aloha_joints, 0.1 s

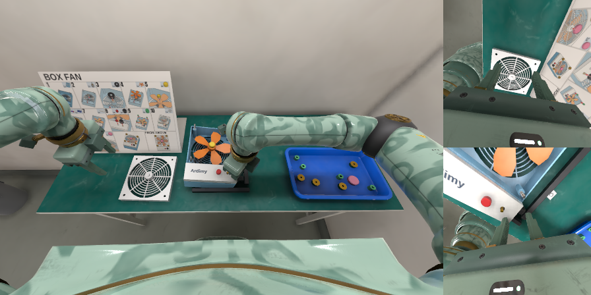R joints 72 26 -87 119 103 -116 81, 355 -61 92, 0 0 -100, 76 -65 0, 36. L joints 50 74 -50 126 112 -111 -8, 377 341 141, -1 -1 -100, 100 -2 -1, 65. Torso joints 293. Base. Camera 153 -1 564, 53 -1 -85, -2 -100 0
[0.869, 1.285, -0.866, 2.195, 1.955, -1.938, -0.132, 0.59, 1.264, 0.447, -1.516, 2.086, 1.803, -2.017, 1.418, 0.33, 0.293, 0.000, 0.000, 0.000]

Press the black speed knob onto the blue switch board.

[0.869, 1.285, -0.866, 2.195, 1.955, -1.937, -0.132, 0.59, 1.264, 0.446, -1.516, 2.085, 1.802, -2.017, 1.418, 0.33, 0.293, 0.000, 0.000, 0.000]
